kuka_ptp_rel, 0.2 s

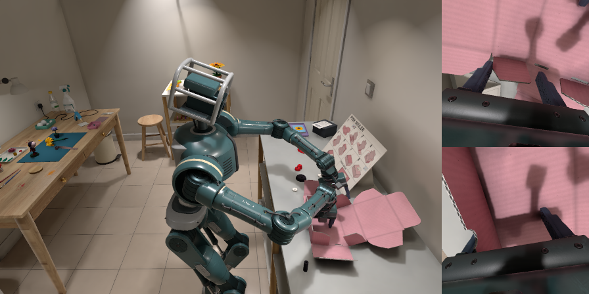R joints 72 19 -88 76 81 -72 -34, 510 -27 16, 1 21 -98, 100 1 1, 86. L joints 80 22 -92 75 63 -69 -31, 610 98 64, 39 0 -92, -92 -1 -39, 78. Torso joints 378. Base. Camera 277 -982 935, -16 86 -49, 99 15 -5

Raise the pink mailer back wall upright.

R: GRIP(84.0)
L: PTP_REL {A1 0.82, A2 -1.85, A3 1.81, A4 -4.55, A5 7.20, A6 -5.58, A7 -5.26}
L: GRIP(76.5)
